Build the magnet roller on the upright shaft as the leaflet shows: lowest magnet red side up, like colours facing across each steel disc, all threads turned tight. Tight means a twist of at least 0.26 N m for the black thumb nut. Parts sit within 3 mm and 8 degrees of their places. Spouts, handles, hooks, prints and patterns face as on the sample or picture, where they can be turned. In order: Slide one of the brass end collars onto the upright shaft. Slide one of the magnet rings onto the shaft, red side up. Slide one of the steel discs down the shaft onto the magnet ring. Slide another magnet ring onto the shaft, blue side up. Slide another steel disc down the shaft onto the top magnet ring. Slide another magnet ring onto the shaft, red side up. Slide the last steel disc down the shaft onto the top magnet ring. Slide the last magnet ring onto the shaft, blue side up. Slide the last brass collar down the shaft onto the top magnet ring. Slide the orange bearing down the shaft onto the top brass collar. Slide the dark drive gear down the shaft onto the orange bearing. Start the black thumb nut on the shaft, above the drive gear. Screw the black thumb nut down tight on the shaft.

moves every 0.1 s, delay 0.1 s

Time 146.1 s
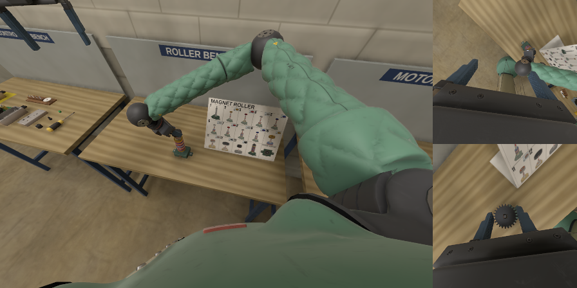C553 R451638374539585537569500428050e544551390 L396539364500600500595500531110e323504262 E482553

R501508500500501501500
R501507499
R502507499
R501506499
R501505499
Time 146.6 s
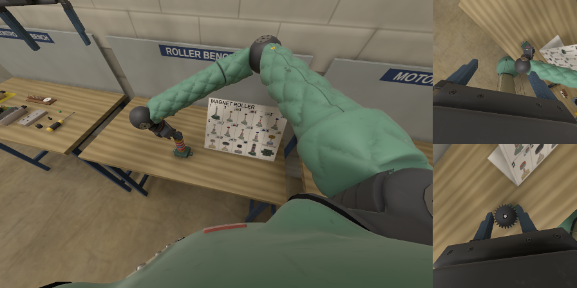C553 R451643375538585536568500427050e543554390 L396539364500600500595500531110e324504262 E482553

R501503499
hold
R502499500500500500500
hold
R501500499500500500516
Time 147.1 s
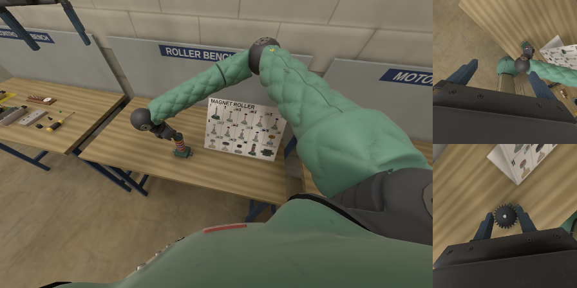C553 R450644375539585536568500427050e543555390 L396539364500600500595500531110e323504263 E482553

R501500499
hold
hold
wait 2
R503492501500498501500
R504485504499495501500
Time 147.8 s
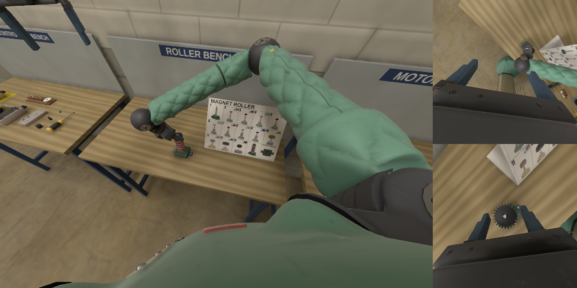C553 R450644375539585536568500427066e544555390 L396539364500600500595500531110e324504262 E482553

R508479508499491501500
R512475512498489502500
R517470519497487502500e531477501
R521467523497484503500
R525466526497482502500
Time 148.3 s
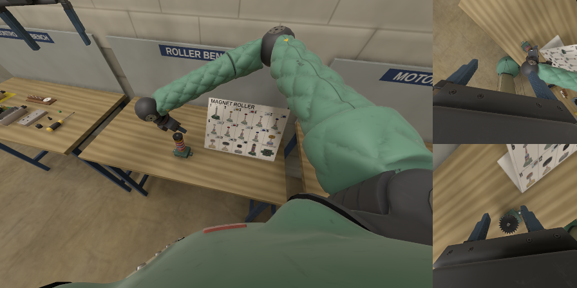C553 R456632382529587539581500441066e559543390 L396539364500600500595500531110e324504262 E482553

R528468526496482502500
R529471527496482502500
R532472529496482502500e552484490
R533475528496482501500
R535476528496482501500
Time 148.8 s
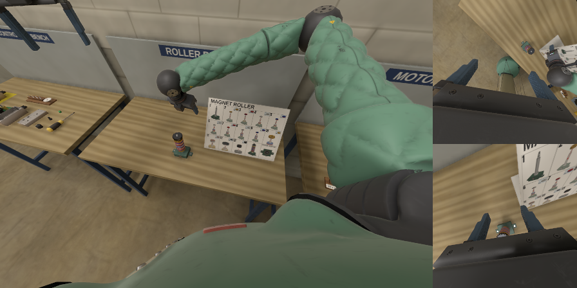C553 R470616397512591540596500471066e588532386 L396539364500600500595500531110e323504262 E482553

R537480527496482501500
R538483526496482501500e549499483
R540487526496482500500e546499482
R541489526496482500500
R543493526495482500500
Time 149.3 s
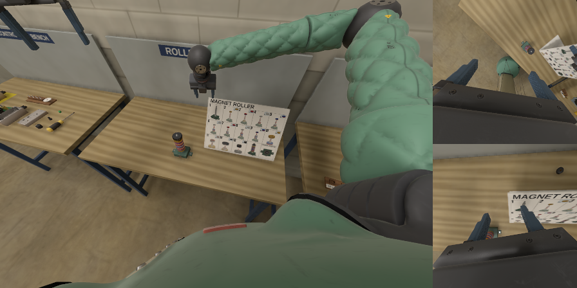C553 R489608412499594534600500505066e616531375 L395539364500600500595500531110e322504262 E482553

R542497523495482499500
R544501522496482499500e532508482
R545504521496482499500e528509483
R544508519496482498500e524510485
R543512518497482498500e520512487
